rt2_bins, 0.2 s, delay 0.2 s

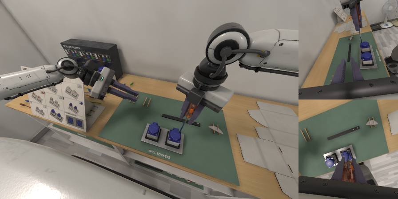R 386 -49 217, 0 0 -100, -47 -88 0, 25. L 431 187 216, 26 -79 -55, -96 -19 -19, 20. Base. Camera 145 25 545, 64 21 -74, 31 -95 0

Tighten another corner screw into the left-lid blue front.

0 128 128 128 129 128 219 255 128 128 128 128 128 128 215 128 128 128
